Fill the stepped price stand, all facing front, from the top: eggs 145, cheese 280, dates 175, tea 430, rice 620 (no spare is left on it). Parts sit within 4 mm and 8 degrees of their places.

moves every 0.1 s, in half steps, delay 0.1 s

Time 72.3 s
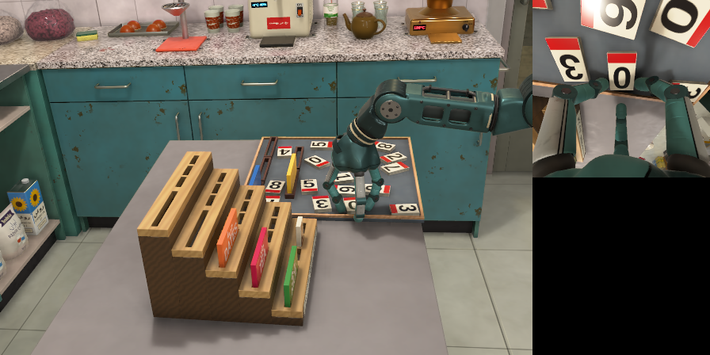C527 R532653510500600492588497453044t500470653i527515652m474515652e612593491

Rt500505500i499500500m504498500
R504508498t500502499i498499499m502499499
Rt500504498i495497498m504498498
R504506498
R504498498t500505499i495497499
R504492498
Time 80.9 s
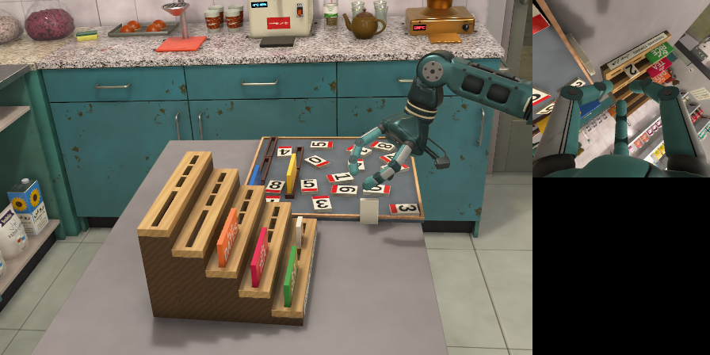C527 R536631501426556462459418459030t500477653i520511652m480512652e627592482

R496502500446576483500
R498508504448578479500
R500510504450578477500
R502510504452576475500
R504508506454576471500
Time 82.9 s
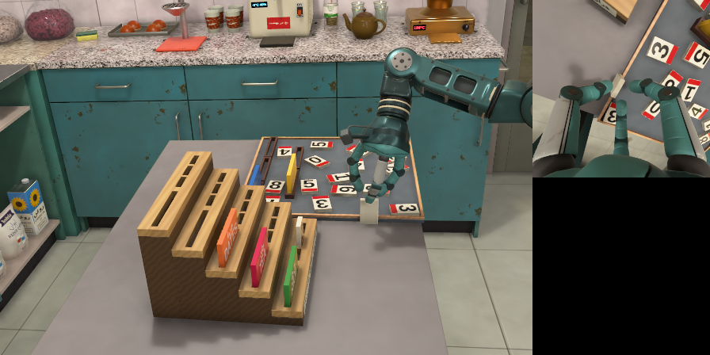C527 R539641505476597503514500599030t500477653i520511652m480512652e613593490

R502516500t500503499i498499499m502499499
R500518500t500506498i493496498m506496498
R500516500t500499500i501500500m500500501
R500512500t500502499i497498499m503499499
R500508500t500500501i501500501m499500501
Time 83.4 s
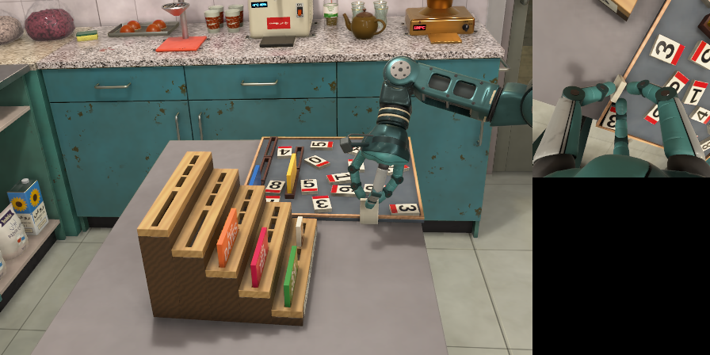C527 R539645506476597503514500599022t500480652i517510651m483510652e613593490

Rt500503501i498499501m503498501
Rt500503501i498499501
Rt500504500i497498500m504498500
Rt500505500i496498500m505497500
Rt500501500i496498500m505497500
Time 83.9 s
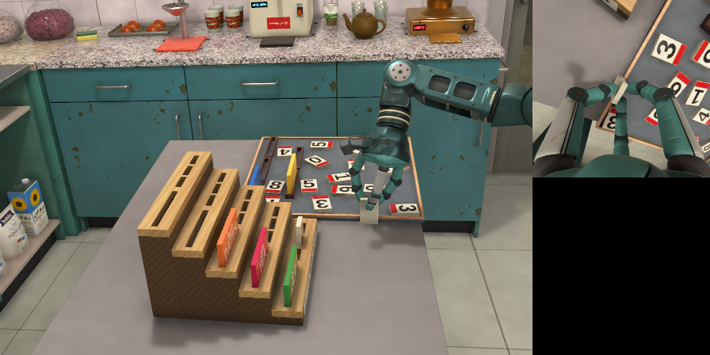C527 R539646506476597504514500599016t500484653i514508652m486508653e614593490

Ri496498500m500500499
Rt500502499i499499499m502499499
Rt500507497i496498497m506497497
Rt500510496i493495495m510494495
Rt500511495i490494495m511493494
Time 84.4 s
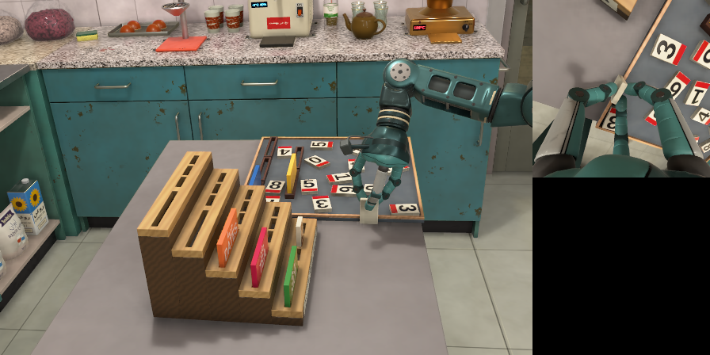C527 R539646506476597504514500599011t500485653i512507652m489506652e614593490

R500498500t500511495i492495496
R500486500m508495495
R500472502i495496497m507495496
R496462500504494506500i495496497m507495496
R494460498512482512500i495496497m506494496
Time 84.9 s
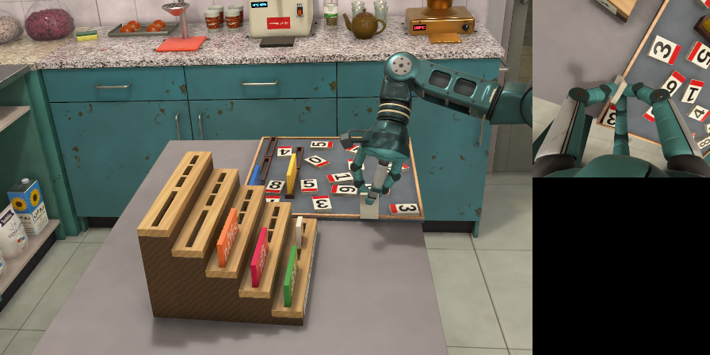C527 R539642506475597504513500599007t500484653i509505651m491505651e613593490

R488474496526462520500i496495497m506494496
R484492496538444528500i496495497m506494496
R482504494546432533500i496495497m506494496
R480510494546428533500i496495497m505494496
R480510494546426531500i496495497m505493496
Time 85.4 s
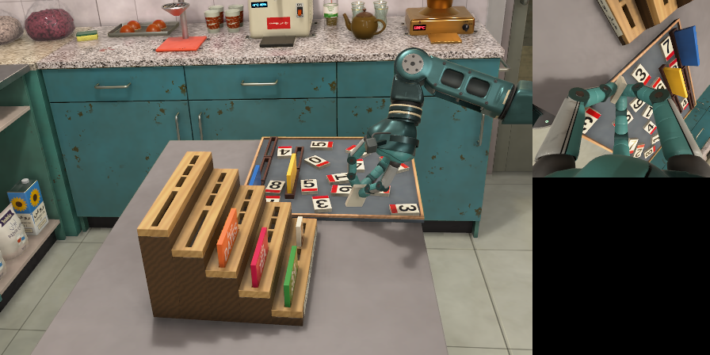C527 R534638505448584514471467590007t500484653i509505651m491505651e618593488

R480508494546424531500i497494497m505493496
R478504494544422527500i497494498m505493497
R478502494544422523500i497494498m504493497
R476500494544420519500i497494498m504493497
R478498494544420515500t500512494i497494497m504493496
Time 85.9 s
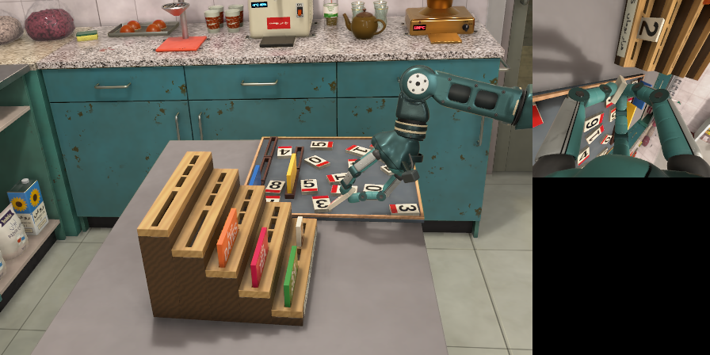C527 R528639503424564497438428531007t500484653i509505651m491505652e623592487

R476496494544420513500i498494497m504493496
R476494494544420511500i498494498m504493497
R476492494544420509500i498494498m503493497
R476490494544420507500i498494498m503492497
R476490492546420503500i498494498m503492497
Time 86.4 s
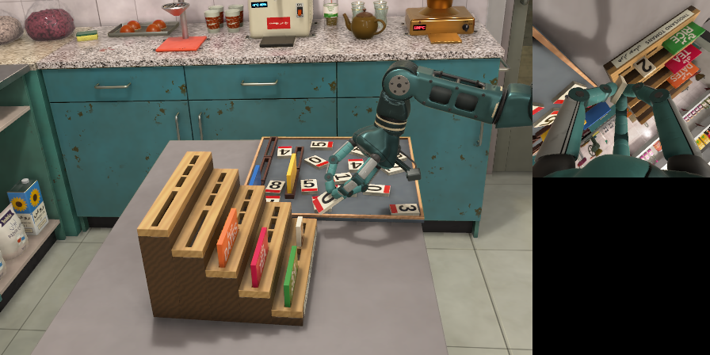C527 R521637500432564466453425454008t500485653i509505651m491505651e615593489

R474488492548420501500t500513494i498494498m503492497
R476488492548420499500i499493498m503492497
R476488490548422497500i499493498m503492497
R476490490550424495500i499493498m503492497
R476490490550424493500i499493498m503492497
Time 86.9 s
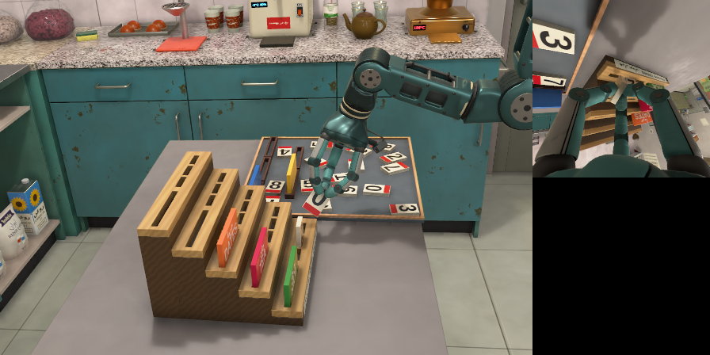C527 R515635498463583459508459409008t500485653i509505651m491505651e602592493

R478488488552424491500i499493498m503492497
R478490488552426489500i499493498m503492497
R478490486554426487500i499493498m503492497
R480492486554428487500i499493498m503492497
R480492482556428487500i499493498m503493497
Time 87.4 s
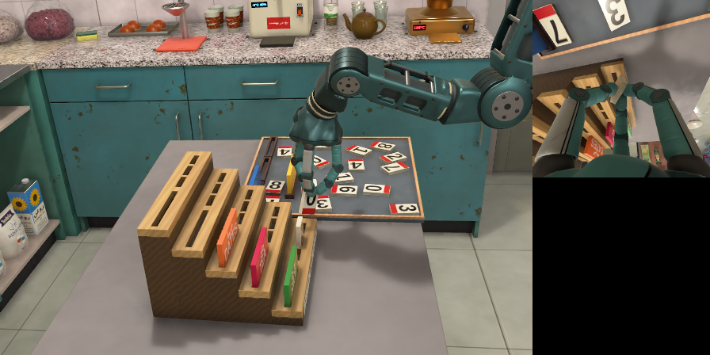C527 R510632496494599491568498427008t500485653i509505651m491505651e591590490

R482494476556430485500i499493498m503493497
R486502472550436485500i499493498m503492497
R488512474542444489500i499493498m503492497
R492524482526464492500i499493498m503493497
R498530492512484496500i499493498m503493497
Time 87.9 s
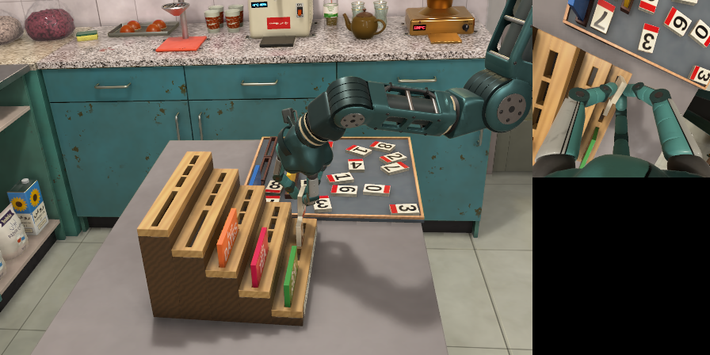C527 R506633490498593536598509481008t500485653i509505651m491505651e587589484

R500520498502494498500i499493498m503493497
Ri499493498m503492497
Ri499493498m503492497
Ri499493498m503493497
Ri499493498m503493497
Ri499493498m503493497
